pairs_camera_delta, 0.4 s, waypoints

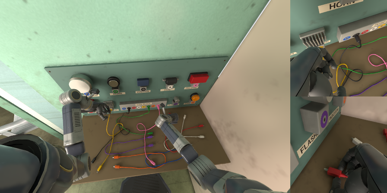R 206 161 862, -4 16 99, 99 -11 6, 7, tips 18 29 106, 18 60 108, 6 43 75, -10 40 66, -21 39 60. L -224 124 648, 52 80 30, 3 33 -94, 25, tips 16 -19 106, 17 -75 108, 6 -43 74, -10 -41 66, -22 -39 60. Base. Camera 757, 0 -65 -76

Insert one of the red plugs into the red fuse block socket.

R: position x=+0 y=+0 z=+0 rotation rx=-0.1 ry=+0.0 rz=+0.0 grip=-7 thumb thumb_x=+0 thumb_y=+7 thumb_z=-2 index index_x=+1 index_y=-8 index_z=-3 middle middle_x=+0 middle_y=+0 middle_z=-1 little little_x=+1 little_y=+0 little_z=+0 | L: position x=-1 y=+0 z=+0 grip=+1 thumb thumb_x=+0 thumb_y=+0 thumb_z=+0 index index_x=+0 index_y=-1 index_z=+0 middle middle_x=+0 middle_y=+0 middle_z=+0 ring ring_x=+0 ring_y=+0 ring_z=+0 little little_x=+0 little_y=+0 little_z=+0 | base forward=+0 left=+0 turn_left=+0.0
